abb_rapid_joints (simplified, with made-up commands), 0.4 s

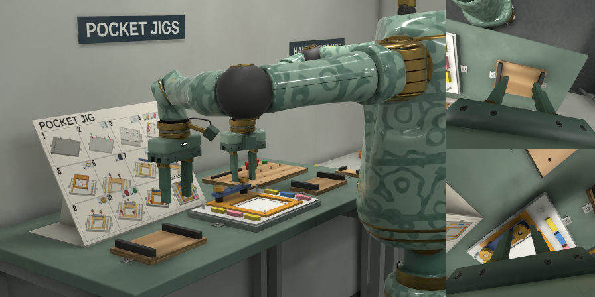R joints 92 34 -103 99 111 -90 -41, 467 -146 71, 0 0 -100, -71 -71 0, 39. L joints 91 50 -92 99 118 -103 61, 487 264 126, 0 0 -100, 35 94 0, 50. Torso joints 360. Base. Camera -39 1518 479, 31 -93 -19, -95 -32 -2
T_ROB_R: MoveAbsJ [91.7,33.5,-102.7,99.2,110.9,-90.5,-41.4], v10, fine, tool0;
T_ROB_R: g_MoveTo 38.8;
T_ROB_L: MoveAbsJ [91.1,50.3,-91.7,99.5,118.3,-102.8,60.8], v10, fine, tool0;
T_ROB_L: g_MoveTo 49.9;
Set_torso [360.1];
Set_base [0.0,0.0,0.0];

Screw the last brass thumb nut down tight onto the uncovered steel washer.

T_ROB_R: MoveAbsJ [86.4,34.2,-95.8,99.5,109.6,-96.4,-95.2], v80, fine, tool0;
